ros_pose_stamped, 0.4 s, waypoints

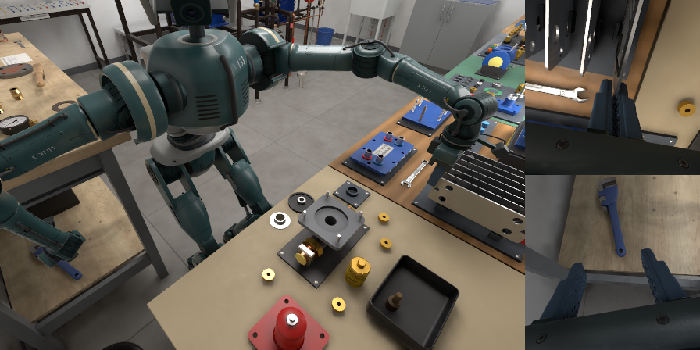R -139 -527 579, -70 -18 -69, -25 97 0, 60. L 625 289 870, 1 0 -100, -2 -100 0, 3. Base. Camera 669 -407 1354, -52 53 -67, 71 71 1
right_pose: {position: {x: -0.1386, y: -0.5271, z: 0.5788}, orientation: {x: 0.115, y: -0.911, z: 0.049, w: 0.392}}
right_gripper: {position: 0.0596}
left_pose: {position: {x: 0.6253, y: 0.2886, z: 0.8697}, orientation: {x: -1.000, y: 0.008, z: -0.007, w: 0.002}}
left_gripper: {position: 0.0034}
base: {forward: 0.0000, left: 0.0000, turn_left: 0.000}

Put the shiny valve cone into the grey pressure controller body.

right_pose: {position: {x: -0.1386, y: -0.5271, z: 0.5786}, orientation: {x: 0.115, y: -0.911, z: 0.049, w: 0.392}}
left_pose: {position: {x: 0.6254, y: 0.2883, z: 0.8663}, orientation: {x: -1.000, y: 0.008, z: -0.008, w: 0.002}}
left_gripper: {position: 0.0000}
